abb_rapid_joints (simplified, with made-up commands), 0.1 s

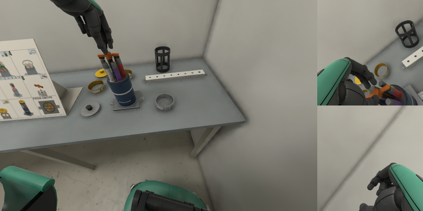R joints 146 4 -30 58 30 -111 25, 481 -95 686, 58 0 -82, 82 -1 58, 17, tips 15 24 124, 15 70 126, 6 43 74, -10 40 66, -22 39 60. L joints 114 68 -67 123 73 -102 65, 488 260 252, 2 2 -100, -96 -29 -3, 19, tips 15 -30 124, 24 -63 125, 6 -64 125, -10 -40 64, -21 -39 58. Torso joints 156. Base. Head 13 38. Camera 186 19 389, 60 18 -78, 22 -97 -5
T_ROB_R: MoveAbsJ [145.7,4.2,-30.4,58.1,29.7,-110.6,25.0], v10, fine, tool0;
T_ROB_R: g_MoveTo 17.4;
T_ROB_R: Set_thumb [15.3,24.1,124.5];
T_ROB_R: Set_index [15.4,69.7,125.5];
T_ROB_R: Set_middle [6.2,43.2,74.2];
T_ROB_R: Set_ring [-9.8,39.9,66.0];
T_ROB_R: Set_little [-21.5,38.9,59.9];
T_ROB_L: MoveAbsJ [114.3,67.8,-67.4,122.7,73.3,-102.1,64.7], v10, fine, tool0;
T_ROB_L: g_MoveTo 18.6;
T_ROB_L: Set_thumb [15.0,-30.0,124.1];
T_ROB_L: Set_index [24.2,-63.1,125.4];
T_ROB_L: Set_middle [6.5,-64.1,125.1];
T_ROB_L: Set_ring [-9.7,-40.2,64.0];
T_ROB_L: Set_little [-21.4,-39.1,57.8];
Set_torso [156.4];
Set_base [0.0,0.0,0.0];
Set_head [12.9,37.8];

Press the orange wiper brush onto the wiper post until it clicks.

T_ROB_R: g_MoveTo 17.6;
T_ROB_R: Set_thumb [15.2,24.2,124.5];
T_ROB_R: Set_index [15.3,69.9,125.5];
T_ROB_R: Set_middle [6.2,43.3,74.4];
T_ROB_R: Set_ring [-9.9,39.9,65.9];
T_ROB_R: Set_little [-21.3,38.9,59.9];
T_ROB_L: MoveAbsJ [114.5,67.8,-67.3,122.7,73.5,-102.3,64.7], v20, fine, tool0;
T_ROB_L: g_MoveTo 10.6;
T_ROB_L: Set_thumb [15.0,-34.0,124.1];
T_ROB_L: Set_index [23.7,-58.0,125.4];
T_ROB_L: Set_middle [6.4,-59.1,125.1];
T_ROB_L: Set_ring [-9.7,-40.1,65.9];
T_ROB_L: Set_little [-20.7,-39.1,59.3];
Set_base [-0.2,0.0,0.0];
